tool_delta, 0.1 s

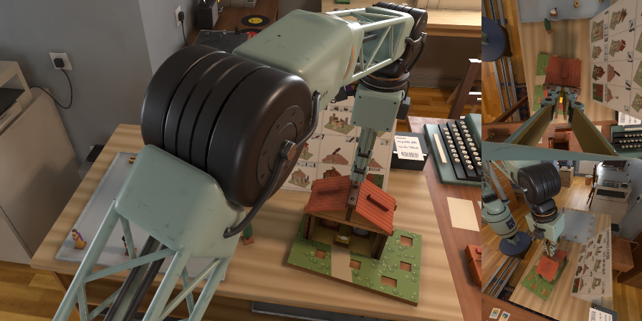R 264 631 658, 0 100 0, 36 0 93, 6. Base. Camera 888, -1 67 74, 100 2 0

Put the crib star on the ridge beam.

R500500504500500500494 B500500500
